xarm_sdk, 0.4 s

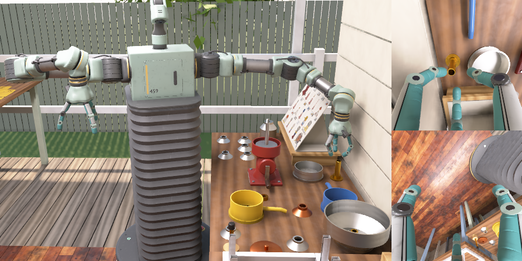R 338 -330 351, 0 0 -100, 0 100 0, 142, tips 0 -82 147, 71 41 147, -71 41 147. L 343 712 133, 0 -1 -100, 21 -98 1, 46, tips 0 31 147, 27 -15 146, -26 -15 147. Base. Camera 1782 -214 861, -91 19 -36, 21 98 -1
right.set_servo_cartesian([338.0, -329.8, 351.4, -179.9, 0.2, 179.9])
right.set_gripper_position(850)
right.move_thumb(0.0, -81.8, 146.7)
right.move_index(70.7, 40.8, 146.7)
right.move_middle(-70.7, 40.8, 146.7)
left.set_servo_cartesian([342.5, 711.7, 133.1, 179.5, 0.2, 11.9])
left.set_gripper_position(273)
left.move_thumb(0.0, 31.3, 146.6)
left.move_index(26.9, -14.9, 146.2)
left.move_middle(-26.3, -15.2, 146.5)
base.move(0.0, 0.0, 0.0)

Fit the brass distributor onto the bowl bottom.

right.set_servo_cartesian([337.9, -329.8, 351.4, -179.9, 0.2, 179.9])
left.set_servo_cartesian([340.2, 728.2, 114.7, 179.9, 0.0, 11.6])
left.set_gripper_position(272)
left.move_thumb(0.0, 31.2, 146.6)
left.move_index(26.5, -14.6, 146.2)
left.move_middle(-26.2, -15.0, 146.9)
base.move(0.0, -0.1, 0.0)
